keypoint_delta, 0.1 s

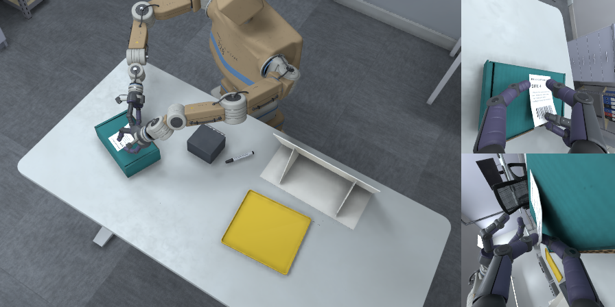R -308 1495 1028, 1 31 -95, 33 89 30, 0, tips 0 -5 145, 0 7 146. L -333 1464 932, -69 71 16, -53 -64 55, 25, tips 0 21 146, 0 -20 146. Base. Camera 1602, 5 85 52, 100 -5 0

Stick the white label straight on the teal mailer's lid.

R496498498506513503509512505t500508497i500485493 L477503534497497503502503498t500500500i500500500 B500500500
